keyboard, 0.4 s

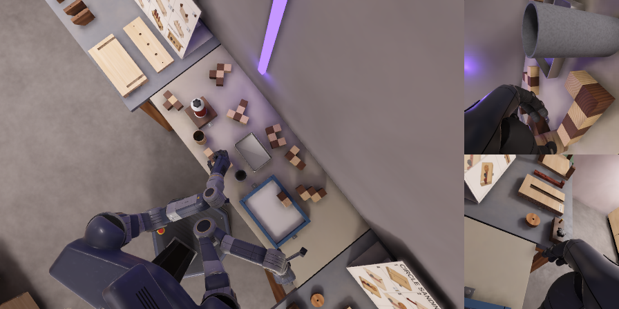R 216 1294 -324, 6 99 15, 43 12 -89, 96, tips 15 -12 123, 21 106 124, 4 106 125, -13 107 122, -28 104 102. L -78 1374 111, -49 73 48, -75 -8 -65, 38, tips 16 -21 124, 23 -74 125, 6 -74 124, -10 -41 65, -21 -39 58. Base. Camera 1457, 0 100 9, 100 0 0

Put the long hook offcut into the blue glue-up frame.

L> a3 f14 i1 e1 j2 z8 thumb 0 4 1 index 0 -3 1 middle 0 -3 1 ring 0 0 1 little 0 0 1
